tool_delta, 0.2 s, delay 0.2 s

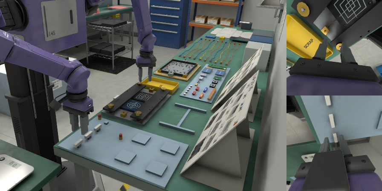R -206 521 784, 0 100 1, 90 0 -44, 31. L 31 517 1271, 0 100 0, -98 0 -20, 40. Base. Camera 597, 2 44 90, 100 -4 0

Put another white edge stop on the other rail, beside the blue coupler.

R483503508500499500500 L500499500
